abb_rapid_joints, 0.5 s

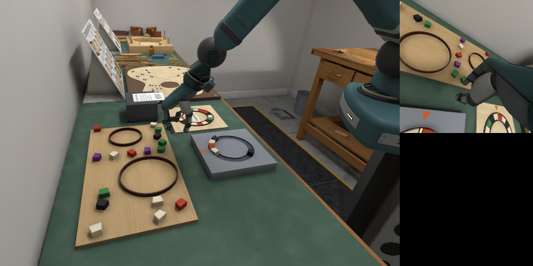R joints -18 40 102 11 5, 603 195 74, -17 1 -99, 96 23 -16, 14, tips 15 26 124, 15 67 125, 7 44 74. Torso joints 681. Base. Camera 376 766 429, 23 -83 -51, -95 -31 6
MoveAbsJ [-18.0,40.2,101.5,10.6,5.5], vmax, fine, tool0;
g_MoveTo 13.9;
Set_thumb [15.1,26.3,124.3];
Set_index [15.4,66.9,125.4];
Set_middle [6.6,43.5,73.6];
Set_torso [680.6];
Set_base [0.0,0.0,0.0];

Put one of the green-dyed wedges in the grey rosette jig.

MoveAbsJ [-15.9,44.7,105.7,-12.7,34.1], vmax, fine, tool0;
g_MoveTo 13.7;
Set_thumb [15.2,26.2,124.3];
Set_index [15.4,66.2,125.3];
Set_middle [6.5,43.5,73.4];
Set_base [0.1,0.0,0.0];
